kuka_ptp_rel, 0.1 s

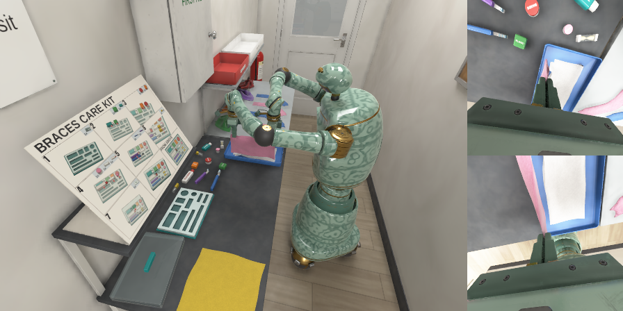R joints 128 -2 -96 96 -98 99 -116, 407 82 166, -1 -1 -100, 1 -100 1, 2. L joints 111 17 -83 71 137 -124 99, 605 86 166, -2 -2 -100, 2 -100 2, 2. Torso joints 194. Base. Camera 337 1198 887, 19 -78 -60, -97 -24 0

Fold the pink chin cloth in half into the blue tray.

R: PTP_REL {A1 -0.19, A2 0.34, A3 -0.09, A4 0.67, A5 -0.17, A6 -0.25, A7 0.42}
R: GRIP(0.0)
L: PTP_REL {A1 -0.31, A2 -0.28, A3 -0.06, A4 0.15, A5 -0.45, A6 0.42, A7 0.13}
